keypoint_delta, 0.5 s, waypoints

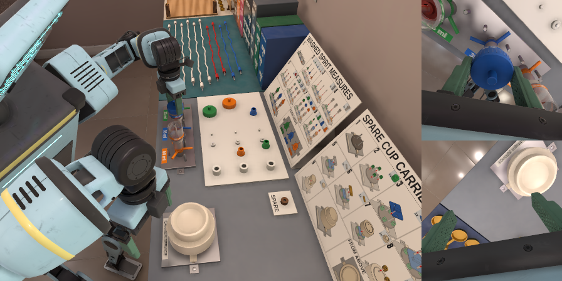R -138 517 279, 0 100 0, 41 0 91, 110. L -149 624 782, 0 100 0, 54 0 -84, 55. Base. Camera 755, -3 71 70, 100 4 0

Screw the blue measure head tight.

L501500499523500504473499498 B500500500
